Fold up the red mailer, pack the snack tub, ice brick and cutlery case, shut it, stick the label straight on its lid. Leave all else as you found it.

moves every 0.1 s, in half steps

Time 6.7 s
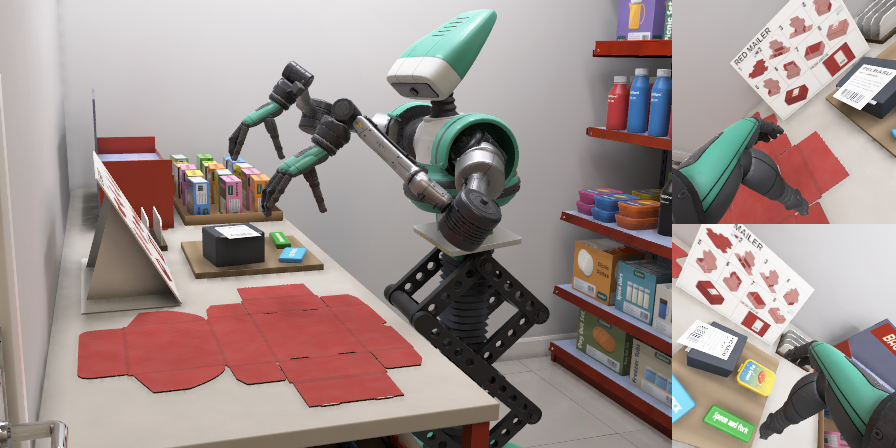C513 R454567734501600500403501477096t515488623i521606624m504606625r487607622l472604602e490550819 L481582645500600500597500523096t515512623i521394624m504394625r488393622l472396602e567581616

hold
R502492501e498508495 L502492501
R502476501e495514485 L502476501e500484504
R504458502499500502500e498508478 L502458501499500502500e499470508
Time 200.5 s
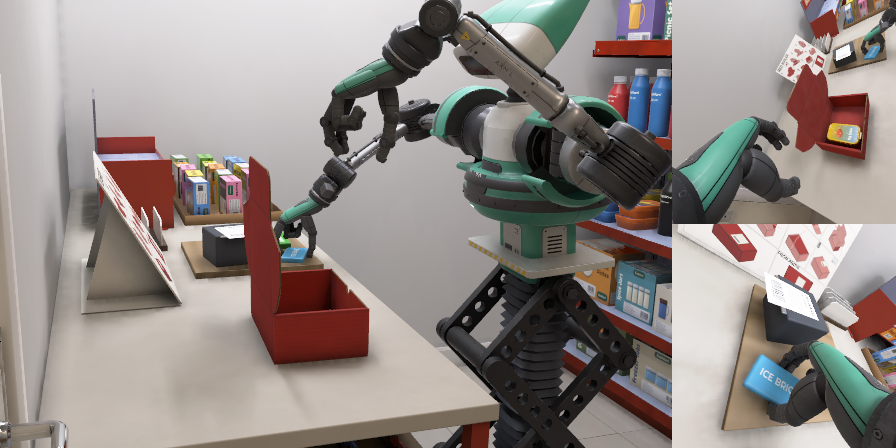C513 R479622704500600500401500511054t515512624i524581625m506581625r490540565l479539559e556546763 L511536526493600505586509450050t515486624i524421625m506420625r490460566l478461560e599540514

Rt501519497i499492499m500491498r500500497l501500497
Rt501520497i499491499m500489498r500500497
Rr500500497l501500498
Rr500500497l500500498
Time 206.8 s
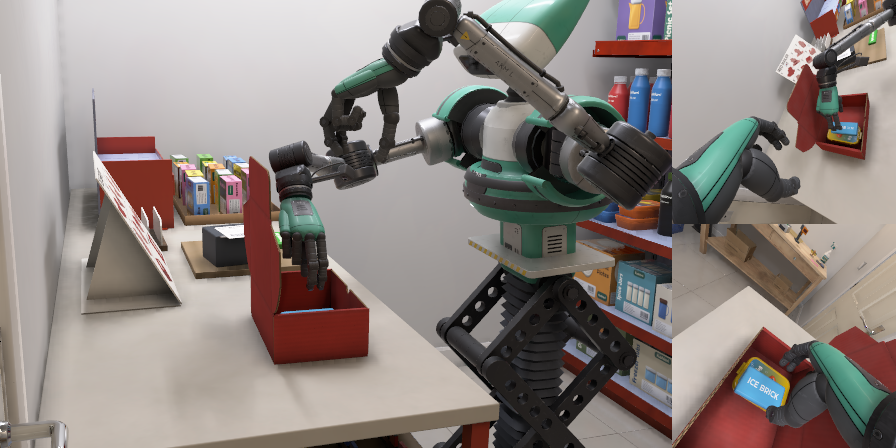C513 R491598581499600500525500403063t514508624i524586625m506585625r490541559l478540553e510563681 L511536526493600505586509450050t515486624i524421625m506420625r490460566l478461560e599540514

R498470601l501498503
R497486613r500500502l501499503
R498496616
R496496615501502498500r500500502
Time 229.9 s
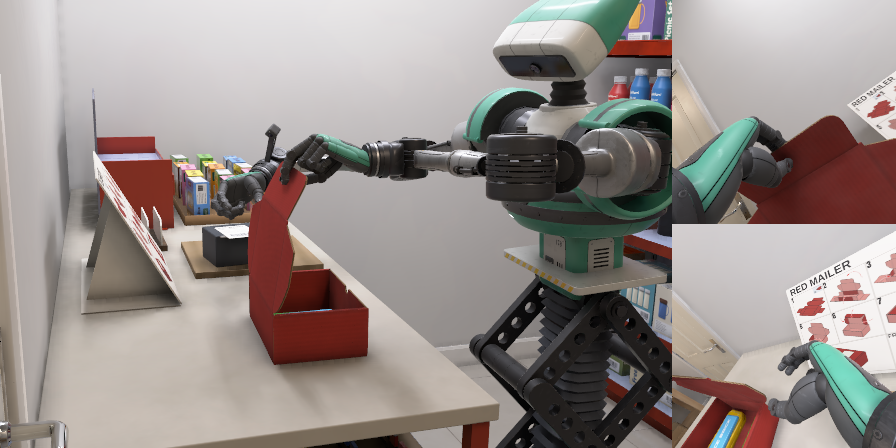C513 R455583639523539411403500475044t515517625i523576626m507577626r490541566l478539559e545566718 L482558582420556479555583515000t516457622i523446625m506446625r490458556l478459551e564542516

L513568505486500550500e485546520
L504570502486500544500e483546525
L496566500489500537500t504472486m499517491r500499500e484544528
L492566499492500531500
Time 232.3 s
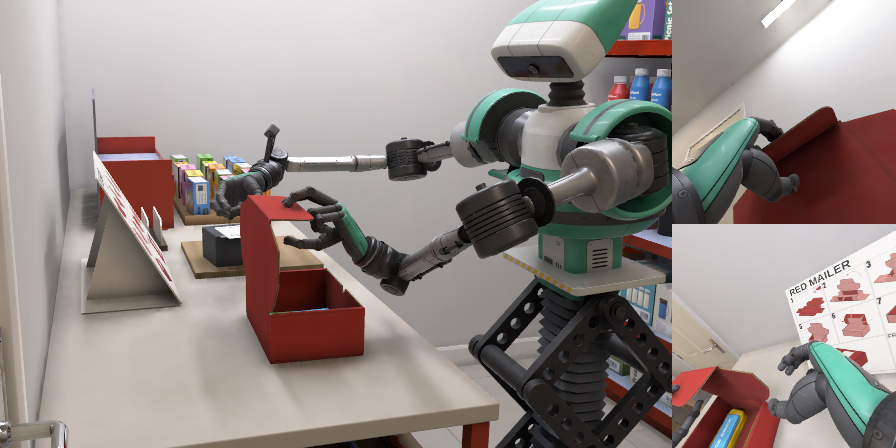C513 R454583639523539411403500475044t515517625i523576626m507577626r490541566l478539559e545566718 L482576582403503475503600501052t515482624i522415624m506415624r490459562l478460557e559561525

L520472504502500490500i499503501m499504501r500500502e514500477
L528458505504500484500i499505501m500505501l501500501e519498469
L531456504506500481500i501506501m500505501r500501501e516488472
L530452506507500477500i503505501m501505500r500501501e510476476
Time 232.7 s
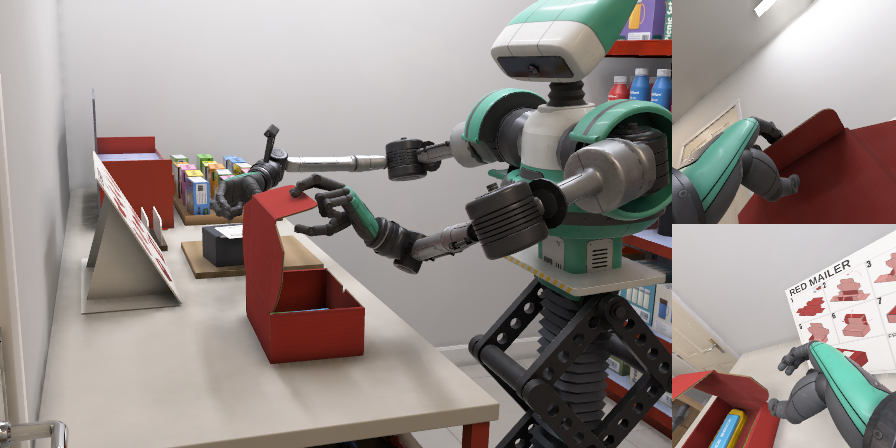C513 R454583639523539411403500475044t515517625i523576626m507577626r490541566l478540559e545566718 L486570583404514475513599504048t515483624i520420624m505419625r490459565l479461559e562560520

L527446507508500471500i504504501m502504501r500501501e509470478
L523438507509500463500e509464478
L521430507511500457500i501501500e507458483
L522432498513500453500
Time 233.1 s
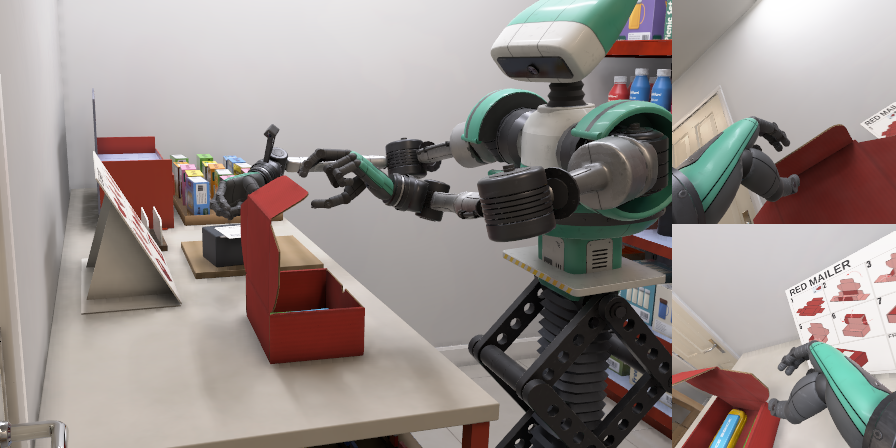C513 R454583639523539411403500475044t515517625i523576626m507577626r490541566l478539559e545566718 L492559585411540477538592510045t515483624i524423625m506423626r490460566l479461559e564553515

L522438488515504454500
L524456458524514458500
L524480415534524464500e613492399
L526500379543530470500e670498380
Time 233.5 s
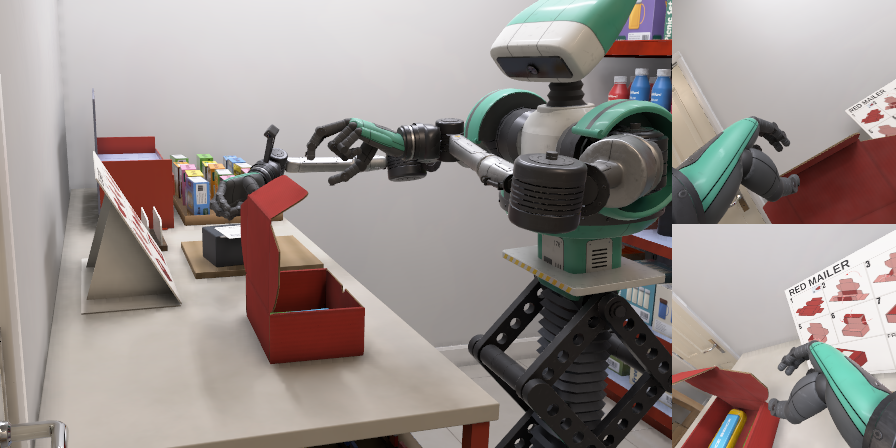C513 R454583640523539411403500475044t515517625i523576626m507577626r490541566l478539559e545566718 L497550577426567494565574518044t515483624i524423625m506423626r490460566l479461559e576548503

L527508366547532474500e700494396
L525512372547532476500e697488432
L521514381546530478500
L510518392543526479500
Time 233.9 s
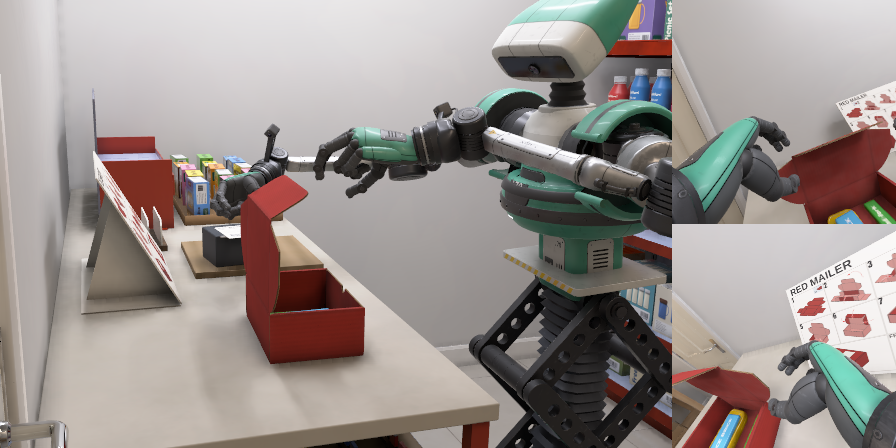C513 R454582639523539411403500475044t515517625i523576626m507577626r490541566l478539559e545566718 L503553552441574532581554522044t515483624i524423625m506423626r490460566l479461559e614546487

L490532409543520479500
L473546424543514479500
R501500498 L461560432543510479500
R506498496 L456568434545510480500e471528501
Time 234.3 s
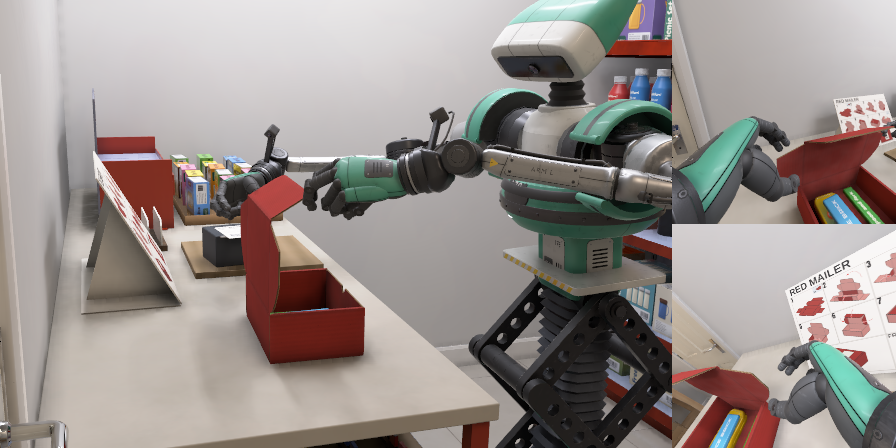C513 R454583639523539411403500475044t515517625i523576626m507577626r490541566l478540559e546566718 L499561536457567560590534526044t515483624i524423625m506423626r490460566l479461559e621546487

R509498493 L452576437546510478500e457546504
L450576438547508476500e444558510
R503498499 L451572441546508478500e437558515
L458564450540508482500e439550518
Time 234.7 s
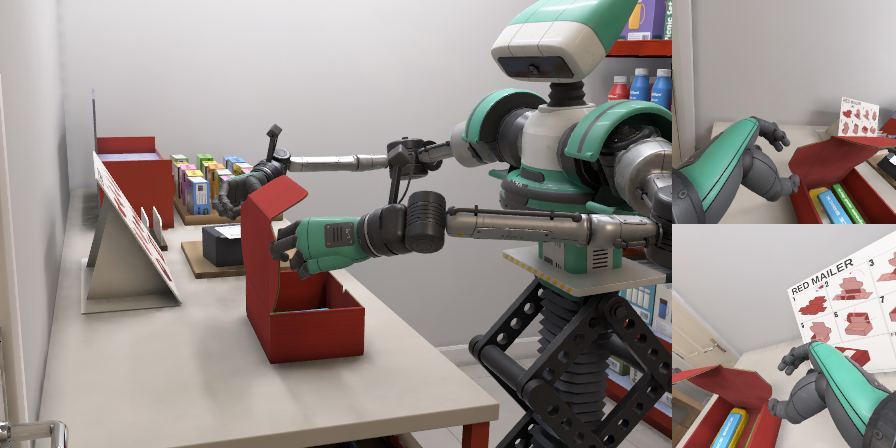C513 R456583638523539411403500475044t515517625i523576626m507577626r490541566l478539559e546566719 L489576524472549582596510527044t515483624i524423625m506423626r490460566l479461559e610557489

L468548461529506486500
L483526478516502492500
hold
hold
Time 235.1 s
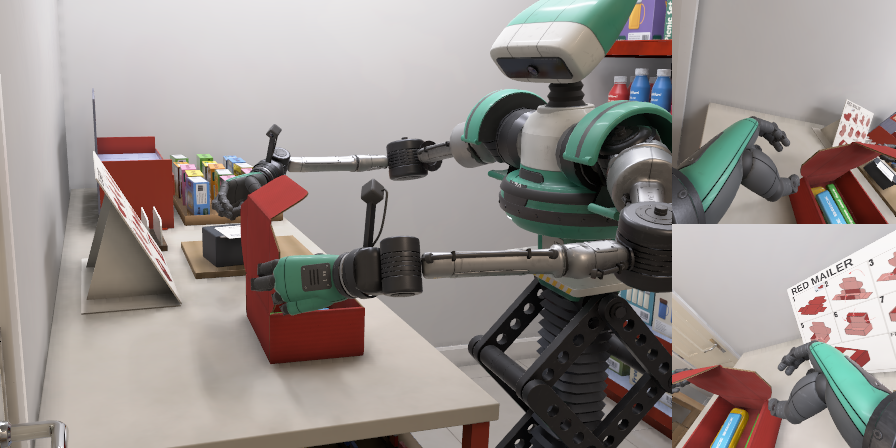C513 R455583638523539411403500475044t515517625i523576626m507577626r490541566l478540559e546566719 L485582519477539589597500525044t515483624i524423625m506423626r490460566l479461559e603562492

L502498501
hold
hold
hold
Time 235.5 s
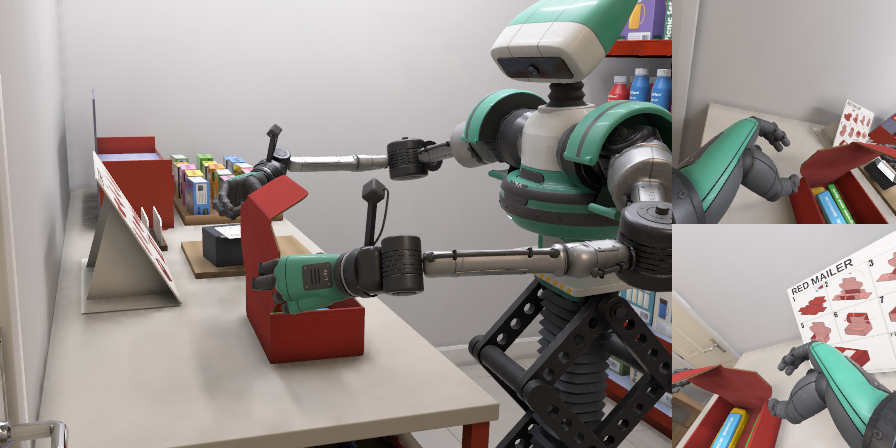C513 R456583638523539411403500475044t515517625i523576626m507577626r490541566l478539559e546566719 L485582519477539589597500525044t515483624i524423625m506423626r490460566l479461559e603562492

L501498498
hold
hold
L500500500
hold
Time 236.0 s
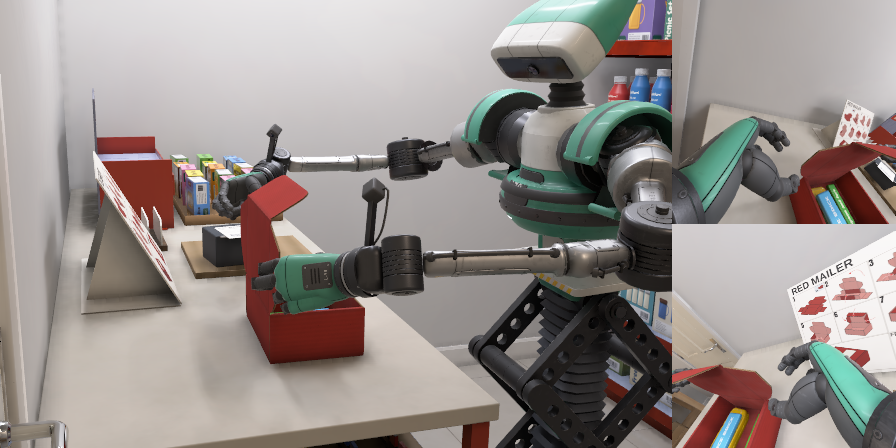C513 R456583638523539411403500475044t515517625i523576626m507577626r490541566l478539559e546566719 L485582519477539589597500525044t515483624i524423625m506423626r490460566l479461559e603562492

R500498485499500502500 L494500515
R503498462 L486498540499500502500
R505500440499498502500e485500483 L480498563498498504500
R510500428499498502500 L478498575
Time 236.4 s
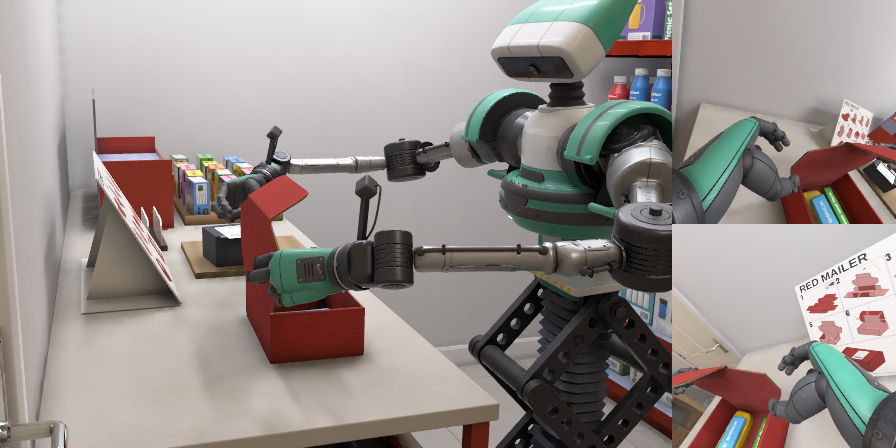C513 R456582629524539411403499474044t515517625i523576626m507577626r490541566l478540559e544567717 L482582528476539589597501526044t515483624i524423625m506423626r490460566l479461559e602563492

R513500432 L479498573
R515502441 L483500562
R511498463 L488496540
R505498483 L495498517
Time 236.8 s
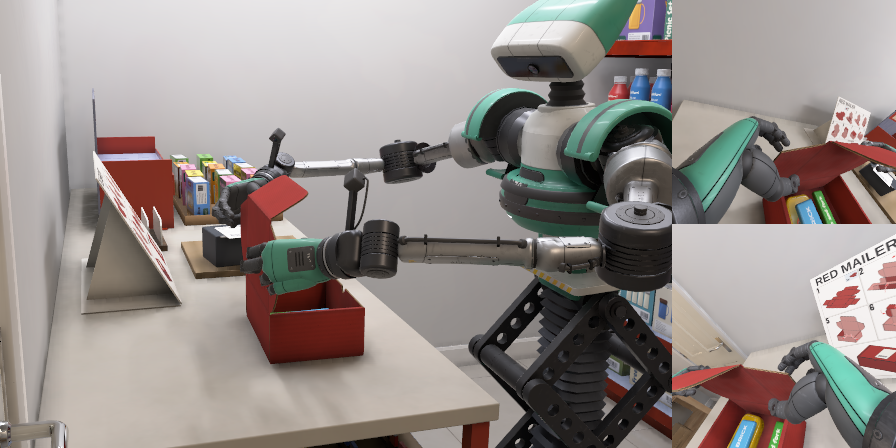C513 R458582619523539411403499474044t515517625i523576626m507577626r490541566l478540559e542567714 L478581539475539589597502526044t515483624i524423625m506423626r490460566l479461559e598563494

hold
hold
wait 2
Rt500504500i500494500m500496500 Lt500498500i500503500m500504499
Rt500506500i500492500m500494500 Lt500496500i500505500m500506499
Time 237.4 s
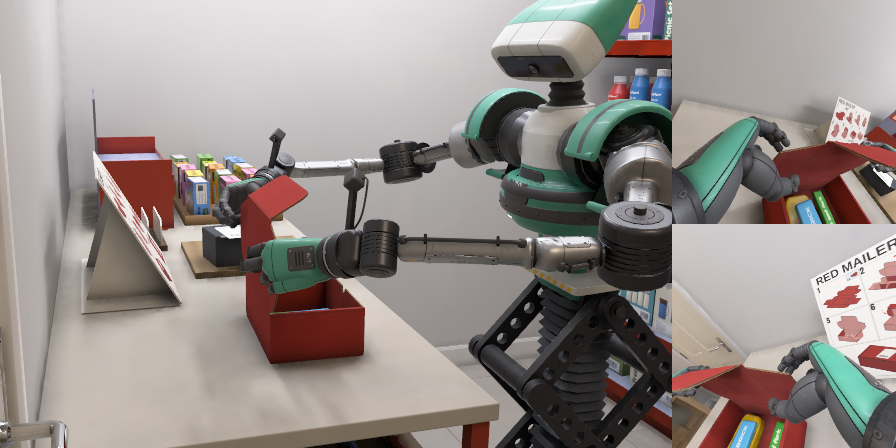C513 R458583619523539411403499474040t515519625i523573626m507575626r490541566l478539559e542567714 L479581539475539589597502526042t515482624i524425625m506426625r490460566l479461559e598563494

Rt500506500i500492500m500494500 Lm500505500
Rt500505500i500492500m500494500 Lt500497500i500505500m500504500
Rt500505500i500492500m500494500 Lt500497500i500505500m500504500
Rt500505500i500492499m500494500 Lt499497500i500505500m500505500
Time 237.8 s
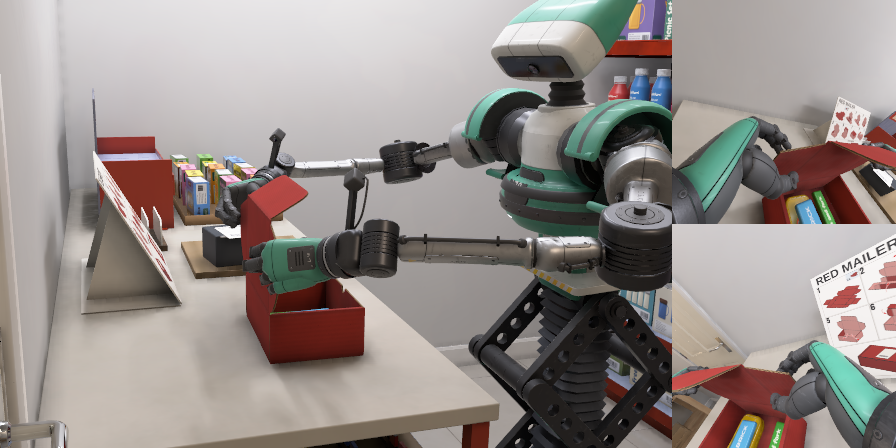C513 R458583619523539411403499474024t515526625i523562626m507567626r490541566l478539559e542567714 L479581539475539589597502526031t516478624i524432625m506432625r490460566l479461559e598563494

Rt500505500i500492499m500494500 Lt499497500i500505500m500504500
Rt500505500i500493500m500494500 Lt500497500i500505500m500504500
Rt500505500i500495500m500494500 Lt500497500i500505500m500505500
Rt500506500i500499500m500494500 Lt500496500i500505500
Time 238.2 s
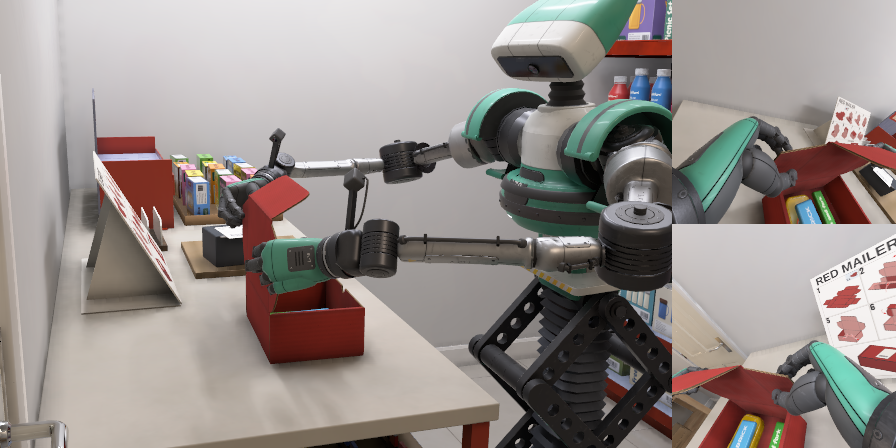C513 R458583619523539411403499474011t515531625i524556626m507560626r490541566l478539559e542567714 L479581539475539589597502526023t515475624i524437625m506437625r490460566l479461559e598563494

Rt500506499i500501499m500494499 Li500505500m500505500
Rt500506499m500494499 Lt500496500i500505500m500505500
Rt499505500m500494500 Lt500496500i500505500m500505500
Rm499500500 Lt500496500i500505500m500505500
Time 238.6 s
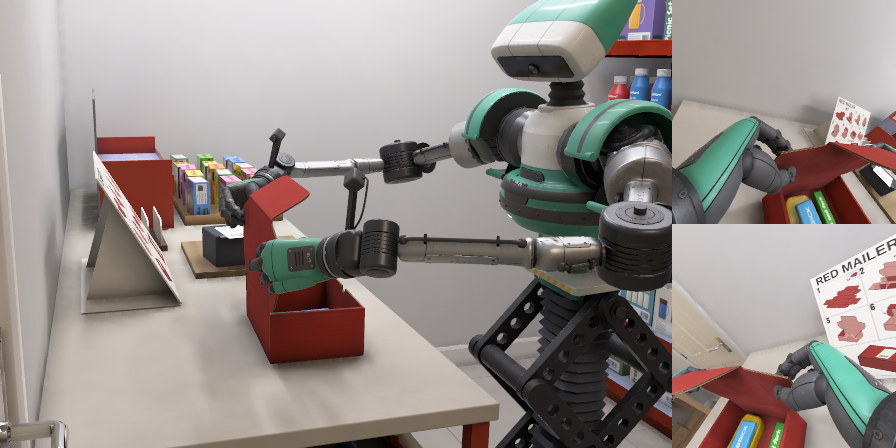C513 R458583619523539411403499474002t515538625i524556625m507553626r490541566l478539559e542567714 L479581539475539589597502526011t515470624i524444626m506444625r490460566l479461559e598563494

Rt500502499i500499500m499498499 Lt500496500i500505500m500505500
Rt501508497i499496499m499495497r500500498l501500499 Lt500496500i500505500m500505500
Rt502513494i499493497m499491495r500500497l501500497 Lt500496500m500504500
Rt502515494i499493497 Lt500496501
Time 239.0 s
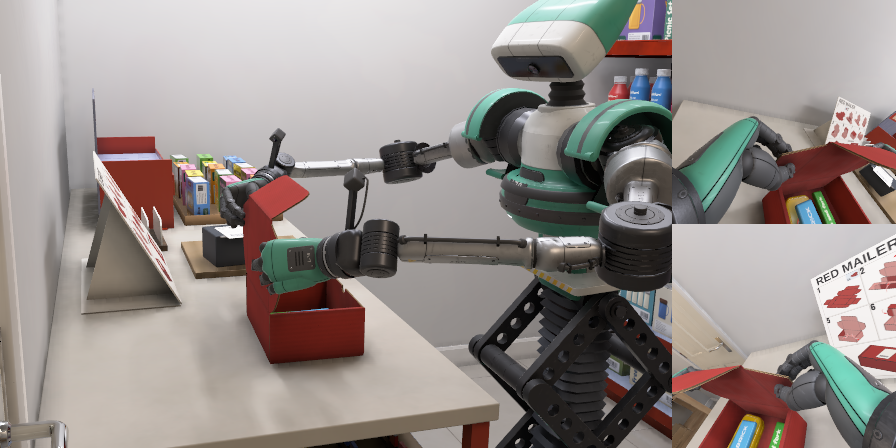C513 R458583619523539411403499474000t515540624i523554624m506553625r490541563l479540557e542567714 L479581539475539589597502526002t515465624i524449626m507448626r490460566l479461559e598563494

Ri499494498m500491495r500500497l501500498 Lt500496500
Rm500491496r500500497l501500498 L501500503t500496499i499504499m500503499
Rl500500498 Lt501490496i498507497m499506497r500499498l500500498
Rr500500497l500500498 Lt502485494i497510496m499509495r500500497
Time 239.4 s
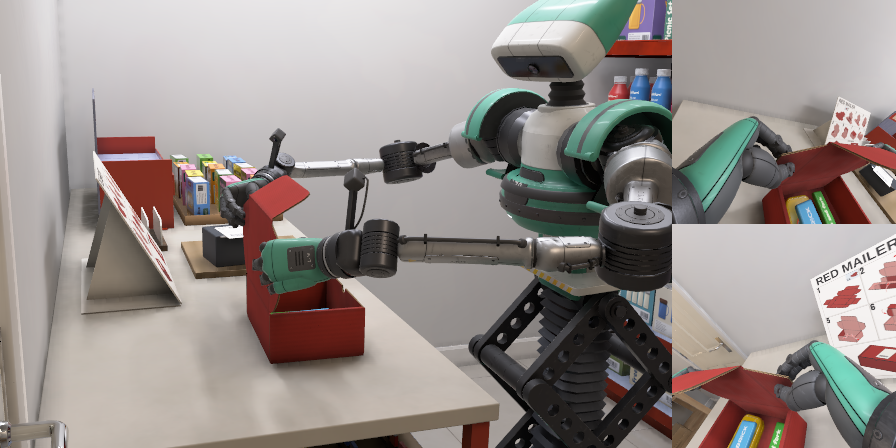C513 R458583619523539411403499474000t515540624i524553624m506553625r490540560l479540555e542567714 L479581539475539589597502526000t515464624i524450625m506450625r490460565l479460558e598563494

Lt502484493r500500497l500500497
Rr500501497l500501498 Lt502483494m499508496r500500497
Lr500500497l501499498
Lr500500497l501499498
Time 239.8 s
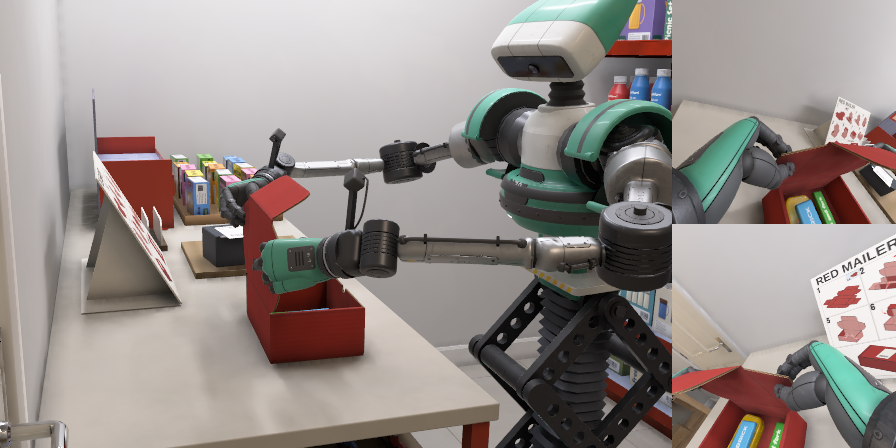C513 R458583619523539411403499474000t515540624i524553624m506553625r491541557l479541552e542567714 L479581539475539589597502526000t515463624i524450625m507450625r490460561l479460555e598563494

Rr499501499l500501499 Lr500500497l500499498
hold
Lr500499497l500500498
Rt501515494r500501499l500501499
Ll500499498
Le501512503
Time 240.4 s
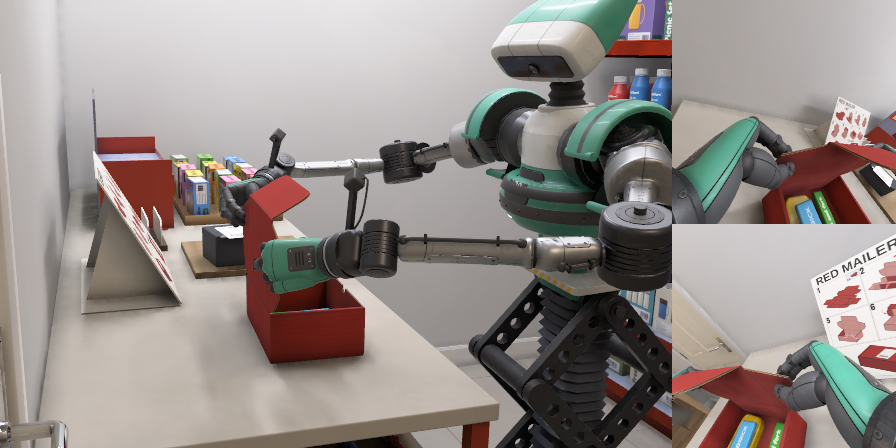C513 R458583619523539411403499474000t515540624i524553624m506553625r490542556l478542551e542567714 L479581539475539589597502526000t515463624i524450625m507450625r490459557l479459552e598563494

Lr499498499e501530509
Le501542513
Le500544515
L500498500e499544517
